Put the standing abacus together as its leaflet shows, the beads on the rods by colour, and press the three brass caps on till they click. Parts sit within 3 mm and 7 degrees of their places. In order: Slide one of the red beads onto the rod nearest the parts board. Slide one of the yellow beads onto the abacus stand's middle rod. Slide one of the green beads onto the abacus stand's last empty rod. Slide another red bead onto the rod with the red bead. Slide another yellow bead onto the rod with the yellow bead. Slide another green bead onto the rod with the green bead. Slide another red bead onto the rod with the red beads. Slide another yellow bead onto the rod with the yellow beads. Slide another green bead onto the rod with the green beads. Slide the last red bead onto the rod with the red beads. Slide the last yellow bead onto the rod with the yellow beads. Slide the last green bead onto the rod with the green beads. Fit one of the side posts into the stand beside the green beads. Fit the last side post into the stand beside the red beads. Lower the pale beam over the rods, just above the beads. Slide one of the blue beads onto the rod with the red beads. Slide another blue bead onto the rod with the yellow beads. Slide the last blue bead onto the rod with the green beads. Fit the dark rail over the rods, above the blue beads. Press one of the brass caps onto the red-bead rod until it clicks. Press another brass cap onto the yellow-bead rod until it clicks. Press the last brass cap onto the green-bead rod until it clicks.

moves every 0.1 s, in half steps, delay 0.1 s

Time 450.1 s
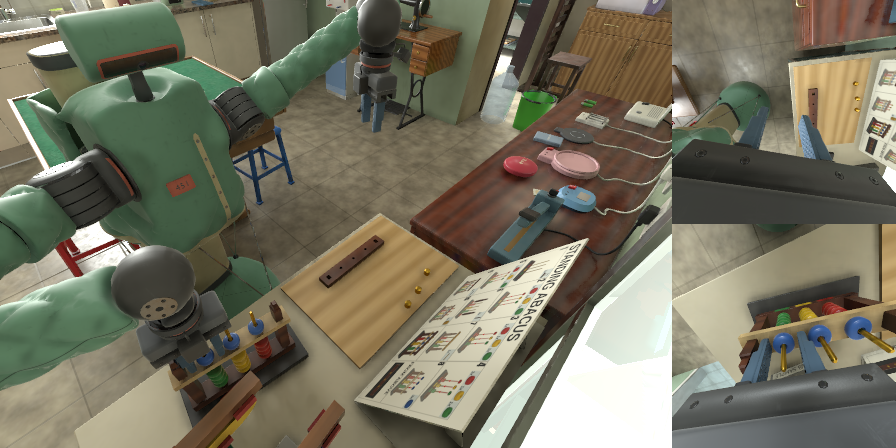C545 R450633307500600500581500558037e335592258 L525592430500600500541500409044e532558554

R499430502
R500412503
R513420519500502500500e533462501
R532446542500508500500e560458501
R557472569500518500500e593458499
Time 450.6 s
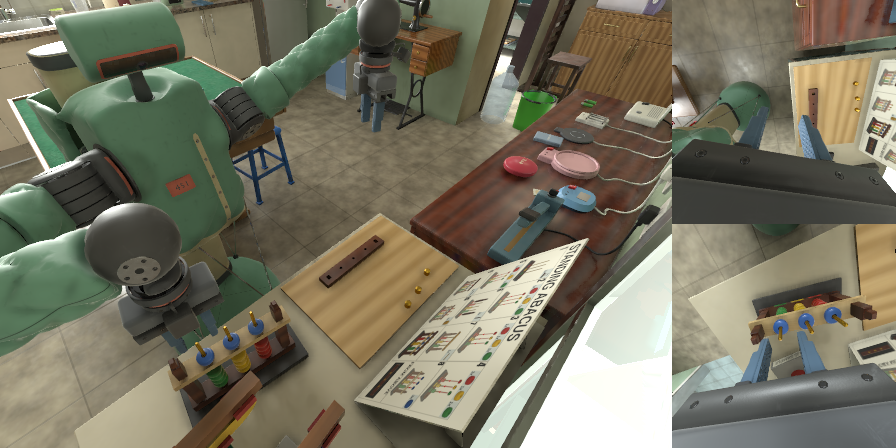C545 R452616309500600500582500557037e338587258 L525592430500600500541500409044e532558555

R575492589500530500500e618458502
R585504601500544500500e635454509
R586512607500552500500e638456516
R583516604500558500500e636462522
R581520601501562498500e631466528
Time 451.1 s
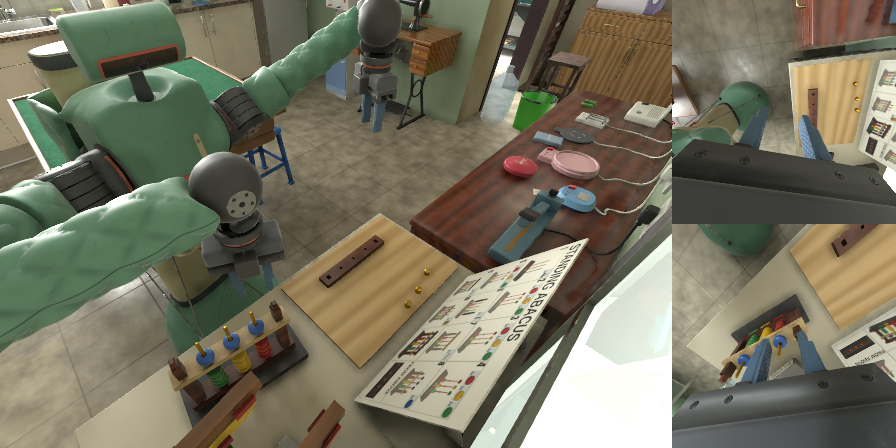C545 R474617335499600499598501521037e373572262 L526592430500600500541500409044e532558554

R582526599501566498500e631466536
R581532598501566498500e628470543
R581538598500566497500e629474549
R581542598500566497500e629484553
R578548594501560498500e624490557
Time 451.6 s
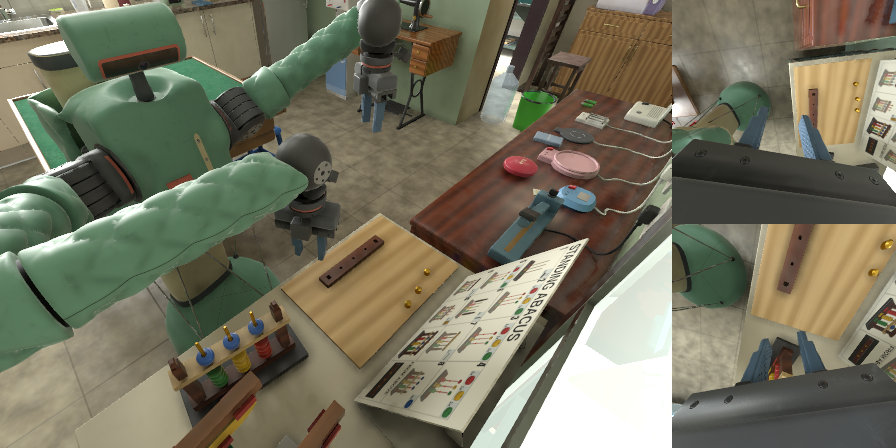C545 R494625358499600499595500469037e399565270 L526592430500600500541500409044e532558555

R576556590501556498500e619498561
R571564584500550497500e612508559
R566578580500544497500e610520560
R555584565501530498500e593532548
R535582541501516498500
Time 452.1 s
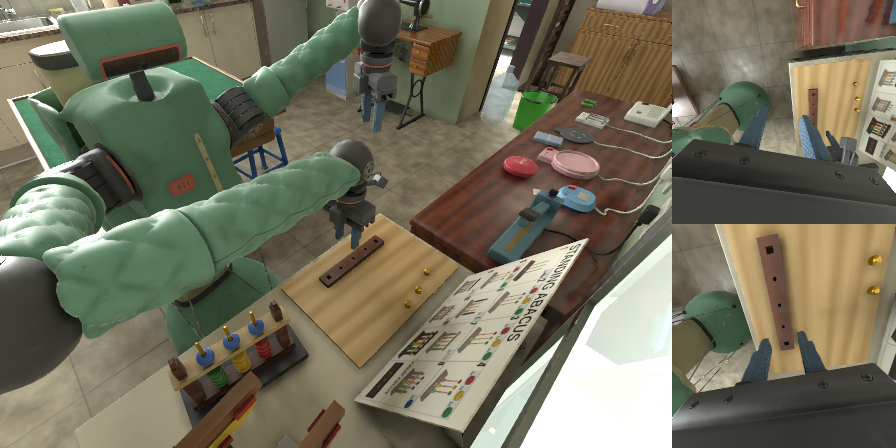C545 R512642380499600499572500430037e428563286 L526592430500600500541500409044e532557554

R518566520
R504550508
R500524500
R497510500
hold
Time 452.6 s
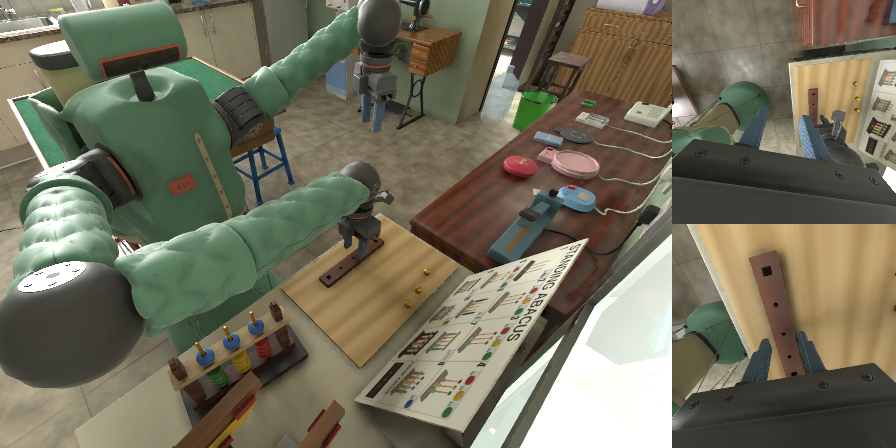C545 R516655384500600500569500428037e438570290 L525592430500600500541500409044e532557554

hold
hold
hold
R497496498
R495496497
R495496497
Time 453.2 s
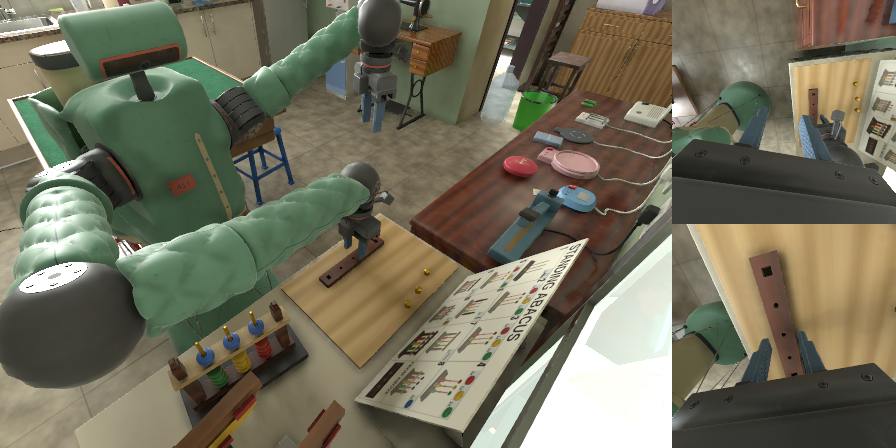C545 R516656385500600500569500428037e438570290 L526592430500600500541500409044e532557554

hold
hold
R497498500500500500510
hold
hold
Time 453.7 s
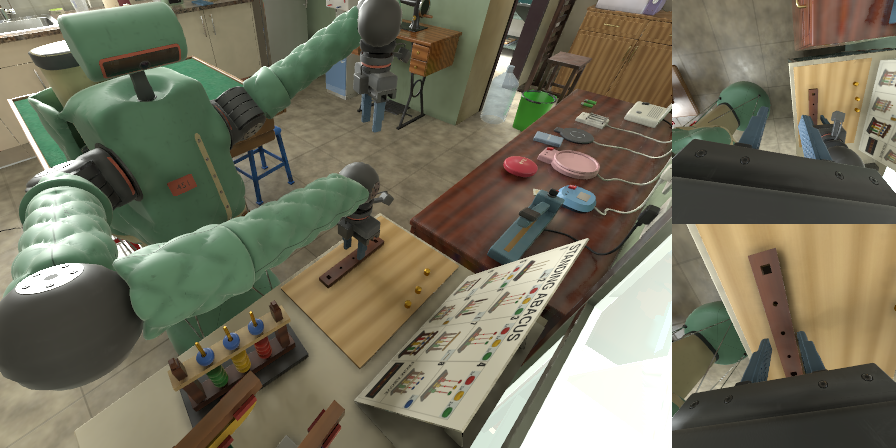C545 R516655384500600500569500428047e438570290 L526592430500600500541500409044e532557554

R498496499
hold
R497504500
R494518501
R494528501
R496528502
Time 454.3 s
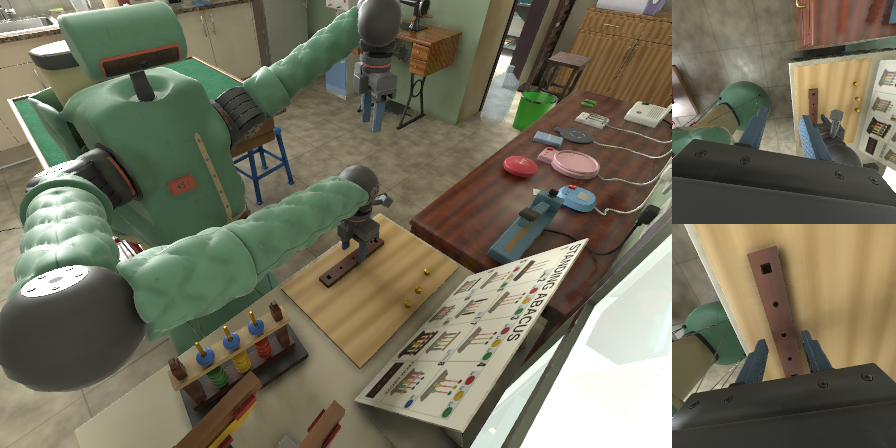C545 R516659384500600500569500428047e438572290 L526592430500600500541500409044e532557554

R497524500
R497522500
R497516500
hold
hold
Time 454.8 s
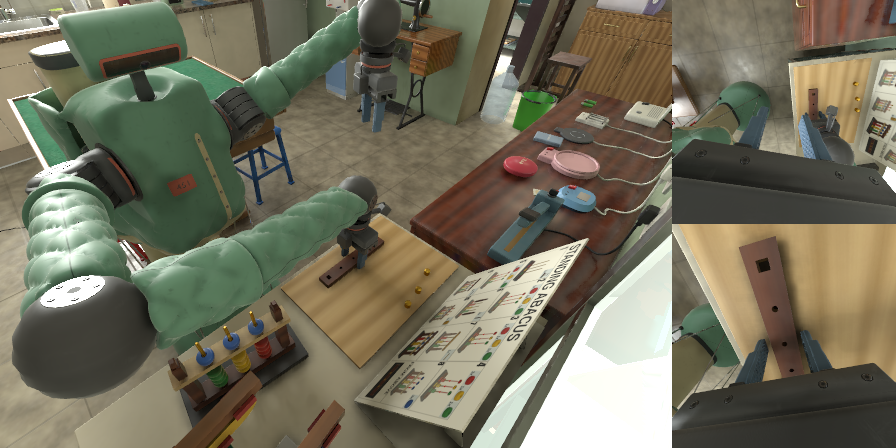C545 R515664384500600500569500428047e440575290 L526592430500600500541500409044e532557554

hold
hold
R498498499501500498460
R498498499501500498460
R500496497500500500460
R498496499500500500461
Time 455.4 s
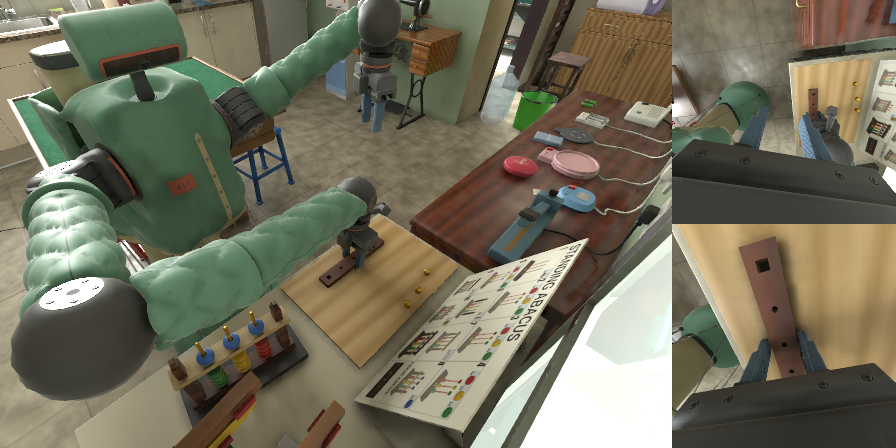C545 R516664384500600500569500428034e439575289 L526592430500600500541500409044e532557554

R498496499
R497490500
R497480500e504492508
R496456499
R495430494
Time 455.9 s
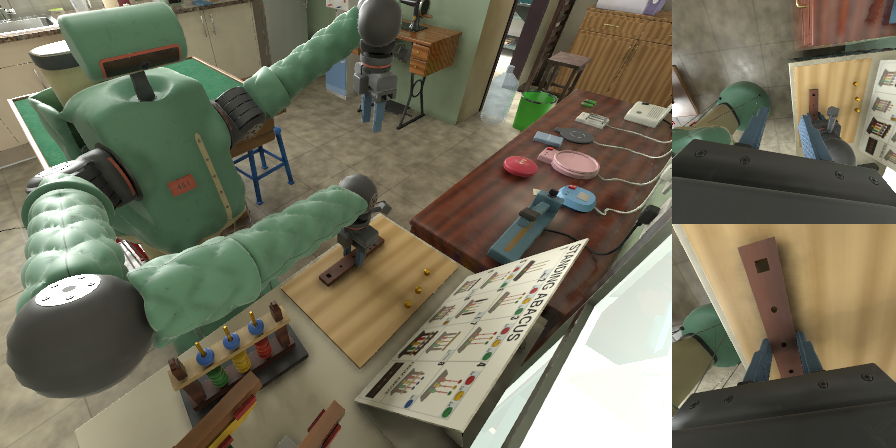C545 R516660384500600500569500428034e438572290 L526592430500600500541500409044e532557554

R483402479
R469386464500502500500
R452384447500504500500e424452469
R438398435499506502500e413458464
R429408424499506502500e400470455
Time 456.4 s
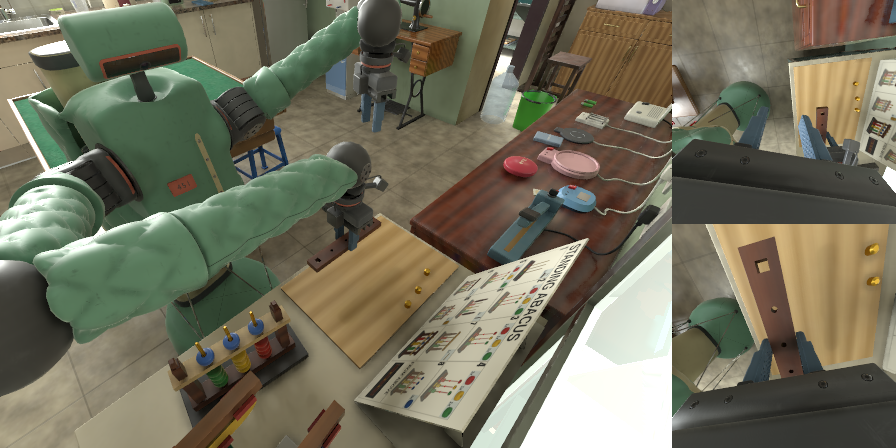C545 R509637376501600500568500426034e427563285 L525592430500600500541500409044e532557554

R424420420500506500500e397484452
R417428413500508500500e385490451
R415436412499508502500e384498456
R413444408499508502500e382506459
R410450408500506503500e378512461
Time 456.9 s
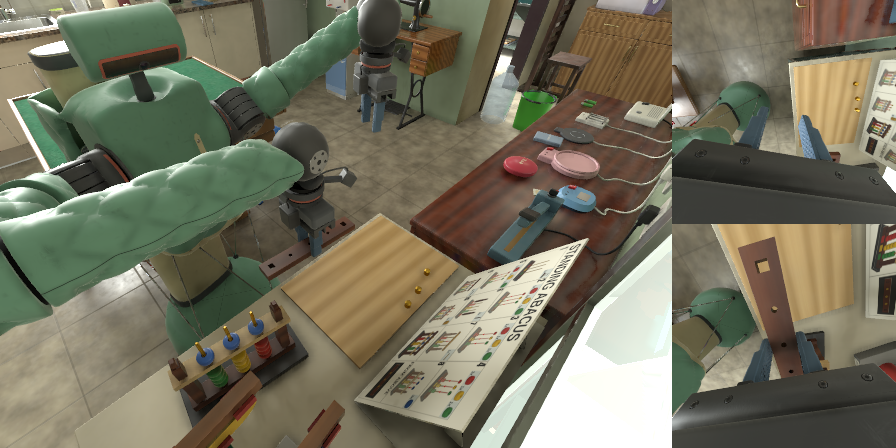C545 R487617352501600500563499422034e390557271 L525592430500600500541500409044e532558554

R410456405500506503500e379522464
R408464404499506502500e375528469
R408472401500506500500e373538472
R406482405500504500500e377546477
R419498417e397548484
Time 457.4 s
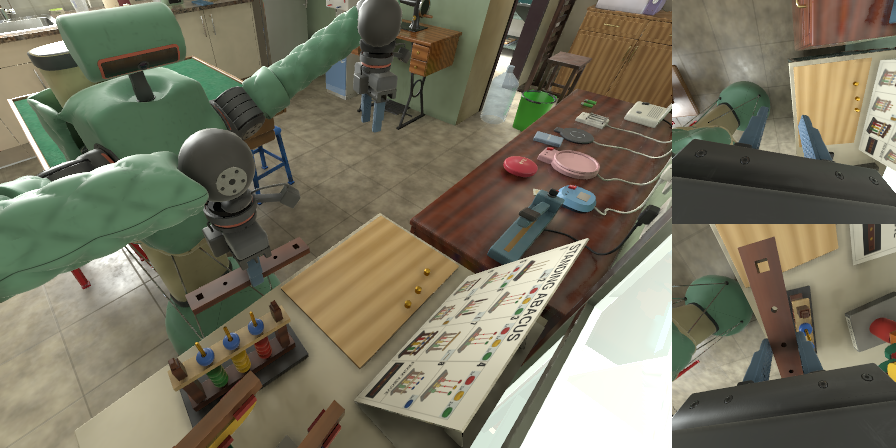C545 R466609330501600500559500419034e362562264 L525592430500600500541500409044e532558555

R437512434499502502500e422542489
R461524461
R486522485
R498516499
R499504502
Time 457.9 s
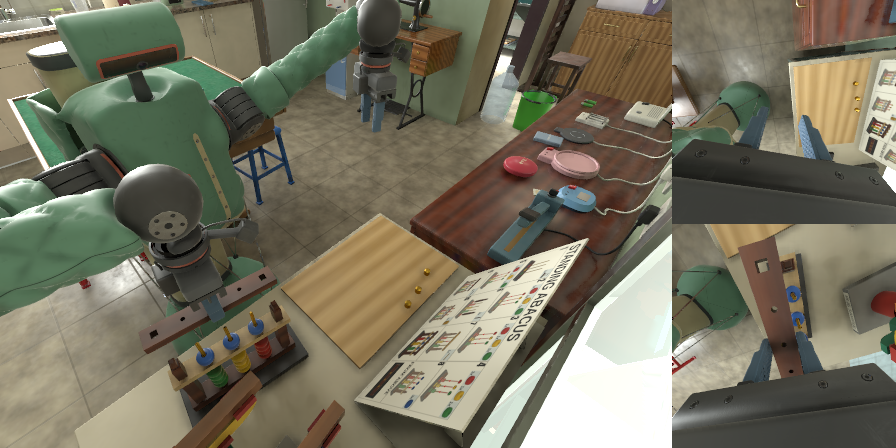C545 R455613318500600500558500419034e344571261 L525592430500600500541500409044e532558555

hold
hold
hold
hold
R500498503
hold
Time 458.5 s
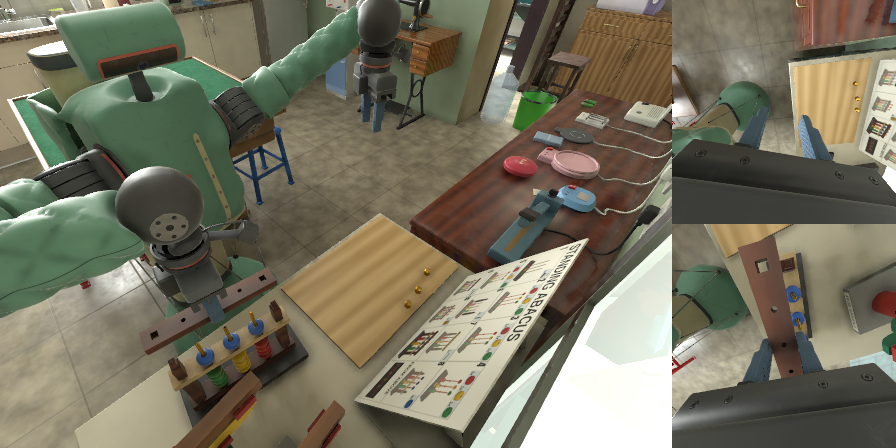C545 R455613319500600500558500419034e343571261 L525592430500600500541500409044e532558554

hold
R499496502
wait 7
R509502487
R517508473
R517512473
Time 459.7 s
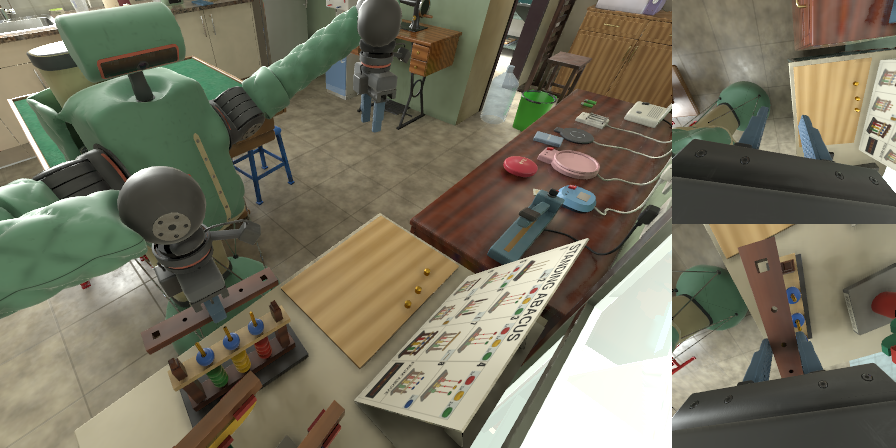C545 R457614317500600500558500419034e345572261 L525592430500600500541500409044e532558554

R511512481
R506512492
R501512498
R499514502
R497516500
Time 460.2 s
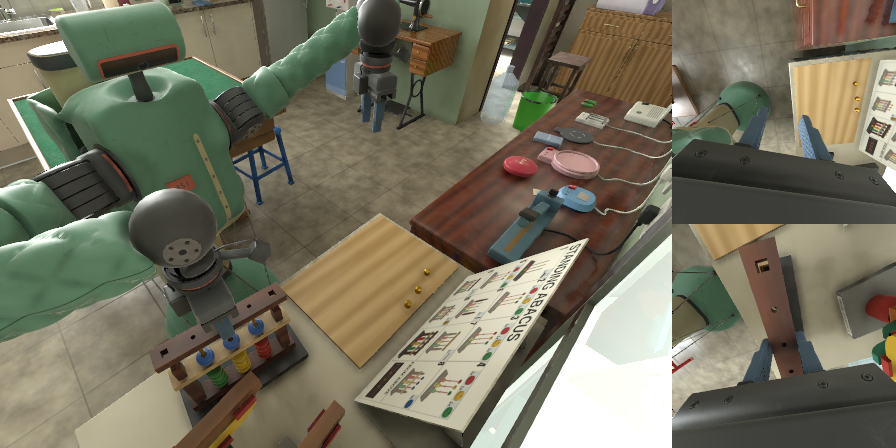C545 R459618313500600500558500419034e345574260 L525592430500600500541500409044e532558555

R497518500
R497518500e506504499
R499518502e506502499
R499516502
R499510502
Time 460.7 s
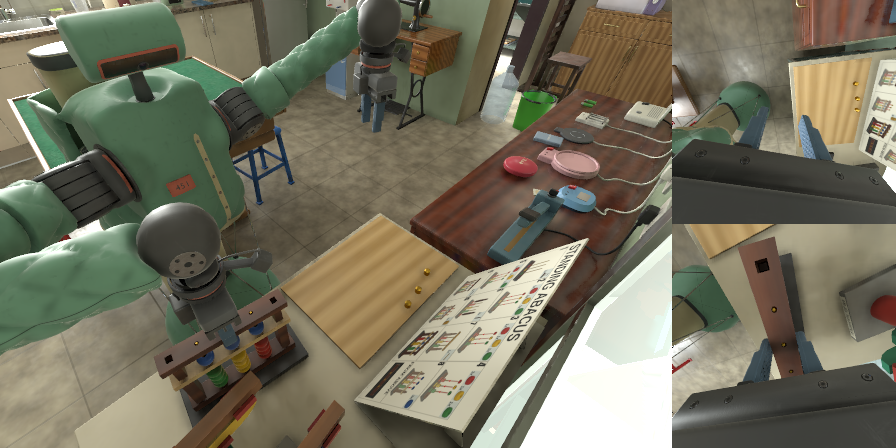C545 R459623313500600500558500419034e345575260 L525592430500600500541500409044e532558554

hold
hold
R497498500500500500510
hold
hold
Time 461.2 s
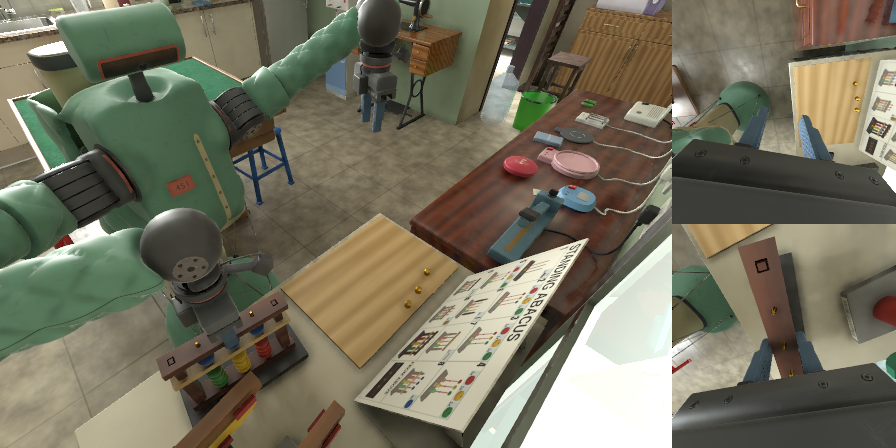C545 R459624313500600500558500419043e345576260 L525592430500600500541500409044e532558554

R499496502
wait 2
R499494502
R497474500
R500454503
R518448510500502500500
R541456521500508500500
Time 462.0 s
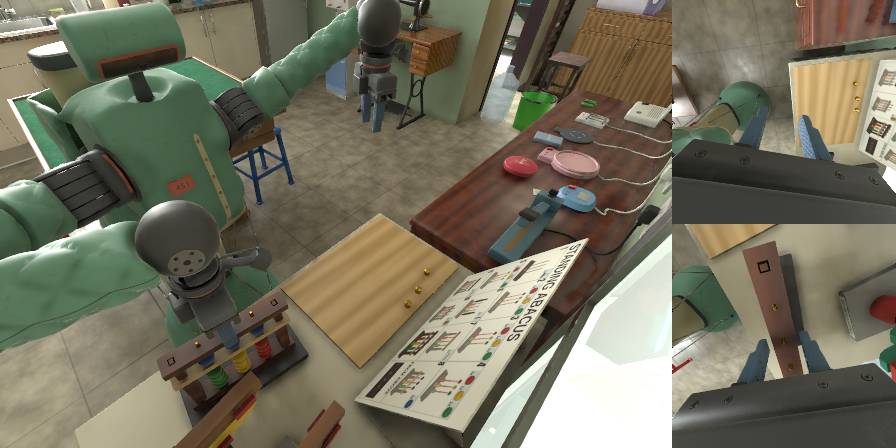C545 R460618314500600500558500419044e347573261 L525592430500600500541500409044e532558555

R576474534500522500500e591456510
R603490545498536499500e618450516
R614504550498548499500e630454523
R619512554500558500500e634462528
R615516551501566498500e632468534
